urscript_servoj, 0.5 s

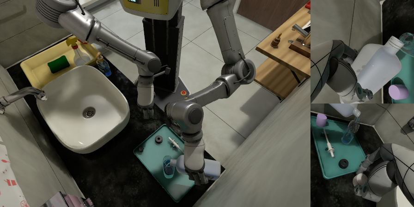R joints 100 6 -108 95 -130 62 -64, 482 151 124, 0 0 -100, 97 25 0, 21, tips 16 32 134, 26 69 135, 7 70 135, -11 47 60. L joints 25 40 -29 100 5 -88 34, 655 416 151, -7 42 -90, -99 -17 0, 51, tips 13 -15 134, 25 -82 136, 6 -83 136, -11 -83 131. Torso joints 770. Base. Camera 844 350 856, -47 -22 -85, -36 93 -4
servoj([1.7420, 0.1041, -1.8862, 1.6665, -2.2685, 1.0842, -1.1204]) # right
rq_move(203) # right
set_thumb([0.016, 0.032, 0.134]) # right
set_index([0.026, 0.069, 0.135]) # right
set_middle([0.007, 0.070, 0.135]) # right
set_ring([-0.011, 0.047, 0.060]) # right
servoj([0.4405, 0.6975, -0.5054, 1.7539, 0.0932, -1.5408, 0.6015]) # left
rq_move(130) # left
set_thumb([0.013, -0.015, 0.134]) # left
set_index([0.025, -0.082, 0.136]) # left
set_middle([0.006, -0.083, 0.136]) # left
set_ring([-0.011, -0.083, 0.131]) # left
set_torso([0.770])
set_base([0.000, 0.000, 0.0000])

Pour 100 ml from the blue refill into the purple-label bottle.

rq_move(240) # right
set_thumb([0.014, 0.057, 0.125]) # right
set_index([0.024, 0.056, 0.131]) # right
set_middle([0.007, 0.058, 0.131]) # right
set_ring([-0.011, 0.046, 0.060]) # right
servoj([0.4405, 0.6983, -0.5071, 1.7571, 0.0885, -1.5439, 0.6018]) # left
rq_move(167) # left
set_thumb([0.017, -0.056, 0.123]) # left
set_index([0.023, -0.060, 0.131]) # left
set_middle([0.006, -0.069, 0.133]) # left
set_ring([-0.011, -0.078, 0.131]) # left
set_base([0.000, 0.000, 0.0002])
